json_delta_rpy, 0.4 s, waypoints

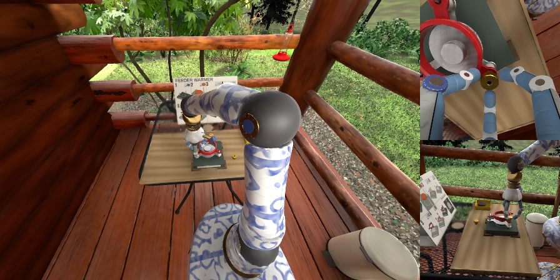R 462 123 845, 1 -1 -100, -40 92 -1, 32, tips 0 -24 146, 21 12 147, -20 12 146. Camera 19 137 1377, 67 -12 -73, -18 -98 0

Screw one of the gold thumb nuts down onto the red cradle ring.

{"arm": {"position": {"x": -0.4, "y": -0.2, "z": -1.0}, "rotation": {"roll": -0.4, "pitch": 0.1, "yaw": 55.7}, "grip": 0.20, "thumb": {"thumb_x": 0.0, "thumb_y": 4.0, "thumb_z": 0.0}, "index": {"index_x": -4.0, "index_y": -2.0, "index_z": -1.0}, "middle": {"middle_x": 2.0, "middle_y": -1.0, "middle_z": 0.0}}}
